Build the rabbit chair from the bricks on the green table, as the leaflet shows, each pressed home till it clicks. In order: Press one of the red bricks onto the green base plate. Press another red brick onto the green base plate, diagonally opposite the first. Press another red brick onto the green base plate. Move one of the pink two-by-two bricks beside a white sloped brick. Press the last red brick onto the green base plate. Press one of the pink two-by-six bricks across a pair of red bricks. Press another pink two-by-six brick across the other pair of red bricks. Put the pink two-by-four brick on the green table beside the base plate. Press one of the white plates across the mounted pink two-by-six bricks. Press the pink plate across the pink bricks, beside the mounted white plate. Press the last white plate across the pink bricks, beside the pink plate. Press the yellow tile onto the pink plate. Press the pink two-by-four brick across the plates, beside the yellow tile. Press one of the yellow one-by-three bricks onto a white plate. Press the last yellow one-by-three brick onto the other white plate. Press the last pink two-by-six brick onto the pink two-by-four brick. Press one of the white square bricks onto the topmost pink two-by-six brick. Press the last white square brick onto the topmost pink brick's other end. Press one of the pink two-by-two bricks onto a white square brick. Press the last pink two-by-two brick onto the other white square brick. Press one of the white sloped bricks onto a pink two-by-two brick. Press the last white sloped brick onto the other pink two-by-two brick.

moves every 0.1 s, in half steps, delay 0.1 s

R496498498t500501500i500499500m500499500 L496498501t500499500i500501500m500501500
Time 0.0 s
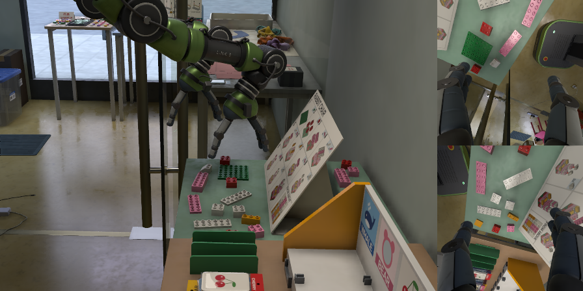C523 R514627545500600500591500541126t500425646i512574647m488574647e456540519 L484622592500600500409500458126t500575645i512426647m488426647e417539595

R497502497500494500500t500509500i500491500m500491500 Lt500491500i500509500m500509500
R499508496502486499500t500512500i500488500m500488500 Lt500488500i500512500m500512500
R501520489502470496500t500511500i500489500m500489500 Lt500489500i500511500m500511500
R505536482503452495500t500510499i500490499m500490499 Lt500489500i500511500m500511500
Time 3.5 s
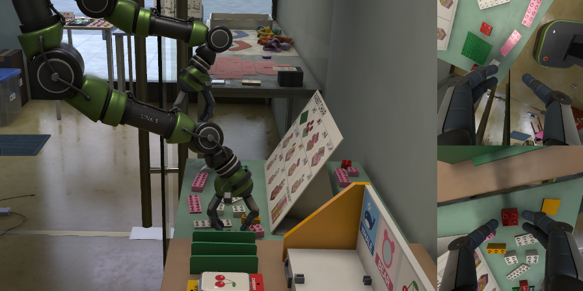C523 R510662509500600500401500511040t500471645i512528647m488528647e417565496 L484622592500600500409500458041t500529645i512472647m488472647e417539595

hold
hold
hold
hold
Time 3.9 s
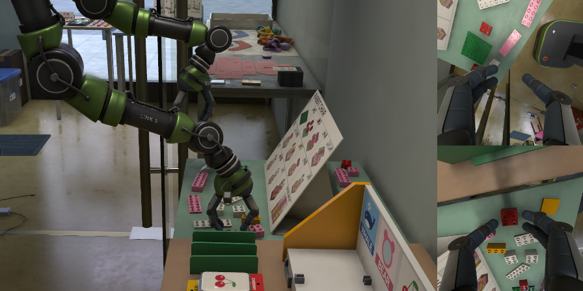C523 R510662509500600500401500511040t500471645i512528647m488528647e417565496 L483622592500600500409500458041t500529645i512472647m488472647e417539595

R500502503
R501506504500500497500
R501512504
R500514503
R498518501
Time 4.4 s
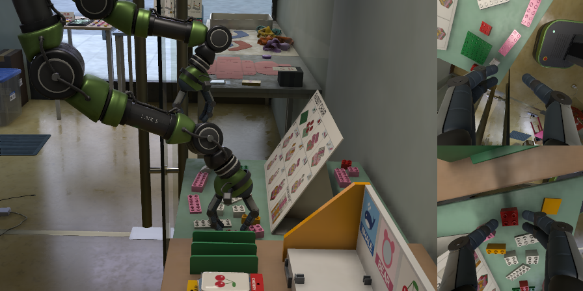C523 R510663509501600500401501511040t500471645i512528647m488528647e418565496 L483622592500600500409500458041t500529645i512472647m488472647e417539595

R497518503500500500500
R498514501
R497508500
R497504500
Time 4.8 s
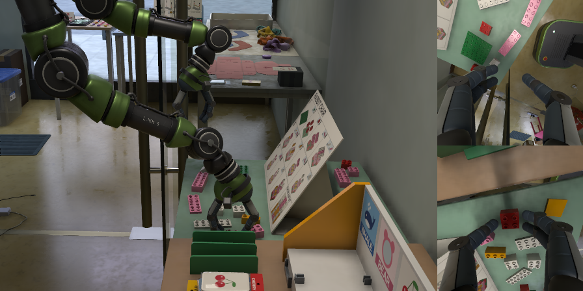C523 R510666509501600500401501511040t500471645i512528647m488528647e420564496 L483622592500600500409500458041t500529645i512472647m488472647e417539595

hold
hold
Rt500503500i500496500m500496500
Rt500504500i500495500m500495500
Ri500495500m500495500
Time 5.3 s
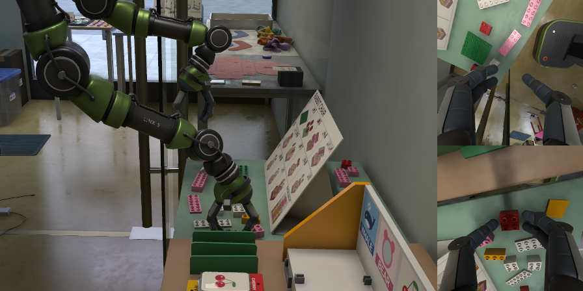C523 R510667509501600500401501511037t500472645i512527647m488527647e420564497 L483622592500600500409500458041t500529645i512472647m488472647e417539595

Rt500504500i500495500m500495500
Rt500504500i500495500m500495500
Rt500504500i500495500m500495500
Rt500505499i500496499m500496499
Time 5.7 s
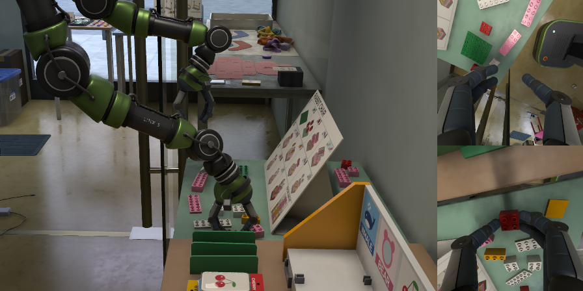C523 R510667509501600500401501511029t500476646i512522647m488521647e420564497 L483622592500600500409500458041t500529645i512472647m488472647e417539595

Rt500518493i500486495m500486495
Rt500530485i500477490m500477490
Rt500533482i500474488m500474488
Rt500532483i500473488m500473488
Ri500472488m500472488
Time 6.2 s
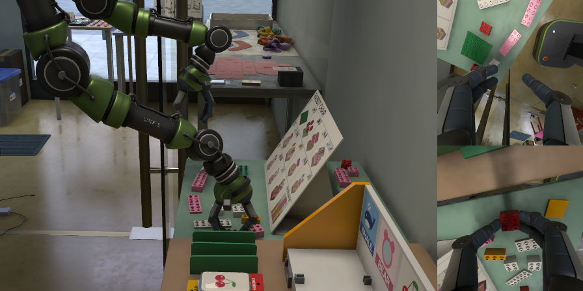C523 R510667509501600500401501511025t500479644i512521646m488521646e420564497 L483622592500600500409500458041t500529645i512472647m488472647e417539595

Rt500530485
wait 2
R497482500 L493514501500498497500
R496466501500502500500 L487534503
R487450503500512500500 L471572507502496493500
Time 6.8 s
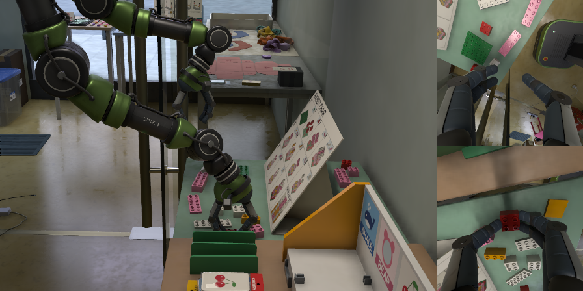C523 R510665509501600500401501511025t500479644i512521646m488521646e419564496 L483624592500600500409500458041t500529645i512472647m488472647e416540595

R473444505500526500500 L457598511504494489500
R454444508500544500500 L428606515504494483500
R437446510500560500500 L407592518504496480500
R426452512500574500500 L384564520504502478500
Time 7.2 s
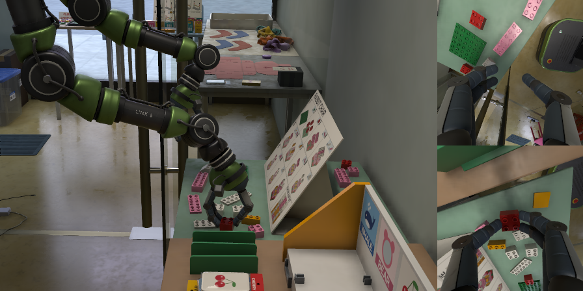C523 R506658510501600500403500526025t500479644i512521646m488521646e413566495 L476638594506600502411506456041t500529645i512472647m488472647e412544596

R418454513500582500500 L371536520504504475500
R416458513503586500500 L357508522506508473500
R416460513507588502500 L348488524507512472500
R417464512511588504500 L344466526510516472500
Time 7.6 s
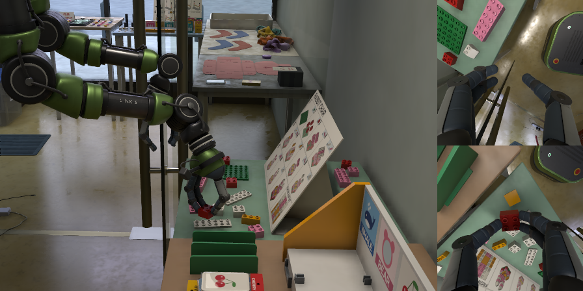C523 R493650512501600501424500565025t500479644i512521646m488521646e403567494 L456644597519598504411519458041t500529645i512472647m488472647e382562595

R417466512517586507500 L344450528513518472500
R420468512525584510500 L348434530515520471500
R420468509530582513500 L354424530516520470500
R424470508539578517500 L372424527516518470500
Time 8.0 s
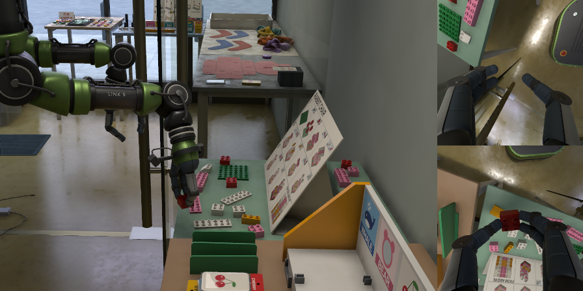C523 R478644515501599513468488594025t500479644i512521646m488521646e395567491 L429635602537593508412538470041t500529645i512472647m488472647e339567590

R426472507544572520500 L392432523515516471500
R430474508551566524500 L422448518514512477500
R436476506554562527500 L447464512510508484500
R444478506552554529500
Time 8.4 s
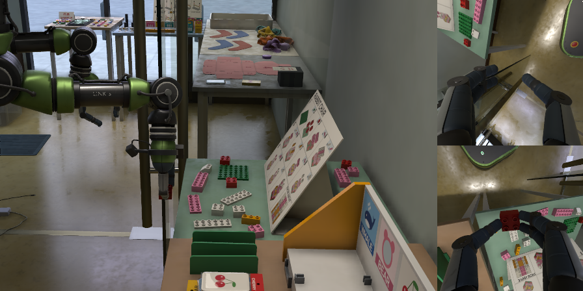C523 R467640516499592538508462592025t500479644i512521646m488521646e387567489 L415625606550586511416551480041t500529645i512472647m488472647e317561585

R453482504547544526500 L489490502503502495500
R466486503536532519500
R476490503526520514500
R486494502 L498500501500500500500
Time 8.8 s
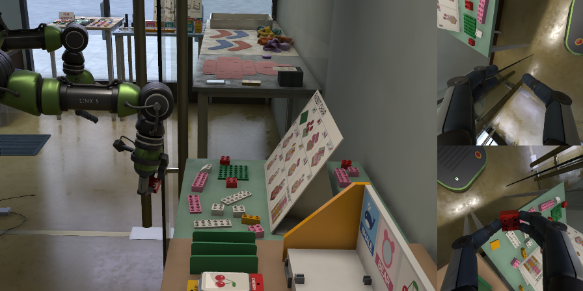C523 R461637517499582557531446578025t500479644i512521646m488521646e383567490 L413624606552585512417553482041t500529645i512472647m488472647e315560584

R493498501507504505500
Rt500530486i500471487m500471487
hold
hold
hold
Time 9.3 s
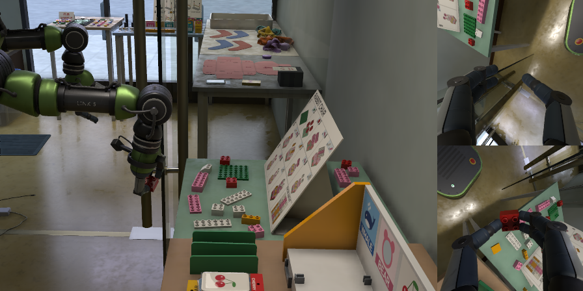C523 R460637518498579561535443575025t500479644i512521646m488521646e382566490 L413624606552585511417553482041t500529645i512472647m488472647e315560584

hold
R499500498 L502502499
hold
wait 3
B502499503
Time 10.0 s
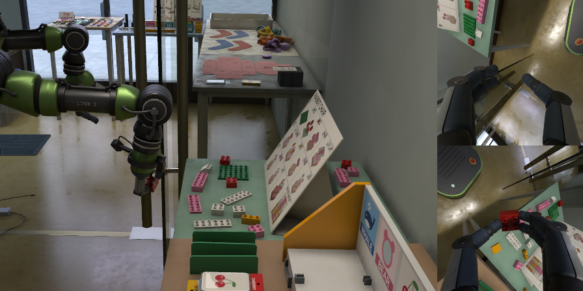C523 R460637518498580561534444575025t500479644i512521646m488521646e382566490 L414624606552585512417553482041t500529645i512472647m488472647e315561584

B508497511
B516494523
B525490536
B534487548
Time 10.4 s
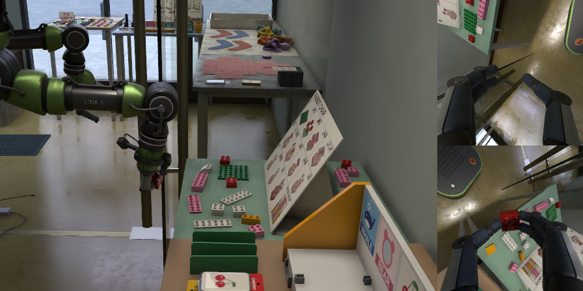C523 R464637522496579561531443576025t500479644i512521646m488521646e387566491 L414624609552584514419554478041t500529645i512472647m488472647e317561583

B542485558
B548483567
B552482574
B555481579
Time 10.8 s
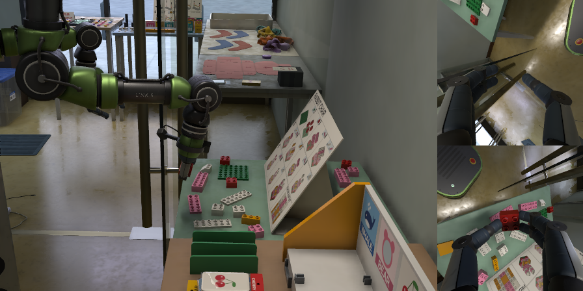C523 R486637547484579559515443581025t500479644i512521646m488521646e417566502 L420624622548585524424553462041t500529645i512472647m488472647e330561577

B558481581
B558481582
B558481581
B555482578
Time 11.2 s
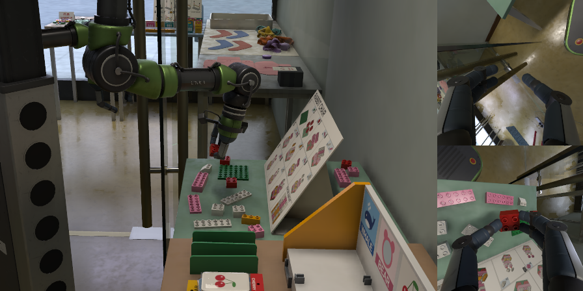C523 R504637580471579553496443582025t500479644i512521646m488521646e447566521 L423624638541585534435553446041t500529645i512472647m488472647e345561574

B551483572
B545484565
B539486556
B532488545
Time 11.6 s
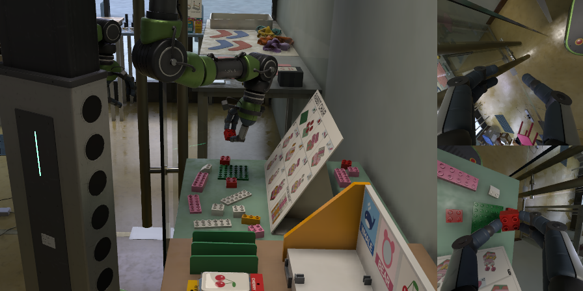C523 R513637611461580547481444580025t500479644i512521646m488521646e468566541 L422625652534585541446553434041t500529645i512472647m488472647e358560574

B523491533
B514494521
Rt500529486i500471486m500471486
hold
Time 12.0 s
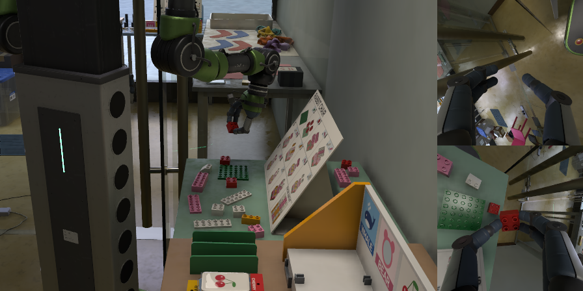C523 R515637622458580544475444579025t500479644i512521646m488521646e474566549 L421624657531585543451553431041t500529645i512472647m488472647e362560574

hold
hold
hold
hold
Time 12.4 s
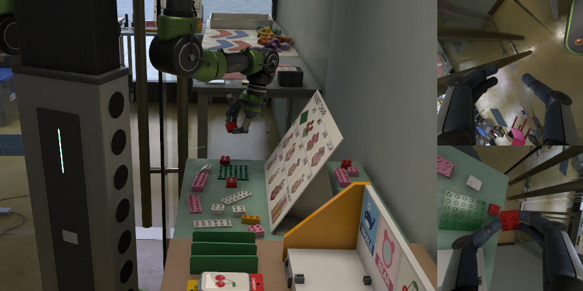C523 R514637621459580544476443579025t500479644i512520646m488520646e474566549 L420624656531585543451553431041t500529645i512472647m488472647e362560574

hold
hold
hold
hold
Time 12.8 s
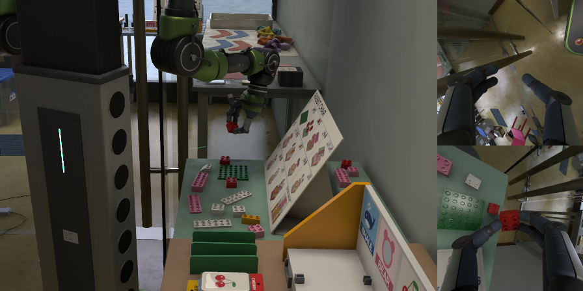C523 R514637621458580544476444579025t500479644i512520646m488520646e474566549 L421624657531585543451553431041t500529645i512472647m488472647e362561574

R499502496496502495500
R501506492488502489500
R504514483474506480500
R507522475462508469500
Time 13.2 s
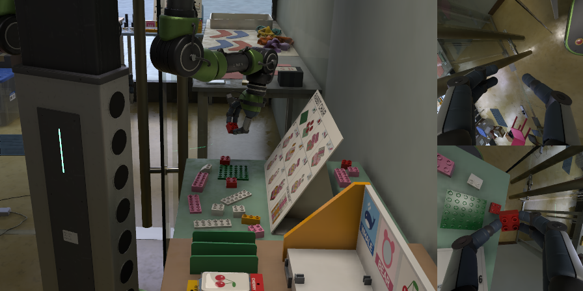C523 R514638621461582542475447581025t500479644i512520646m488520646e474566549 L421624656531585543451553431041t500529645i512472647m488472647e362561574

R509532465452512460500
R511542455448516456500
R515552444448524456500
R518560433454530460500
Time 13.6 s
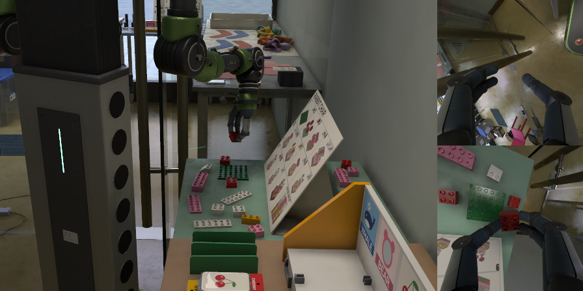C523 R516644615482596520473475593025t500479644i512520646m488520646e477566548 L421624656531585543451553431041t500529645i512472647m488472647e362561574

R520562426466540471500
R519564422478544482500
R516560430491544492500
R511554445499536498500
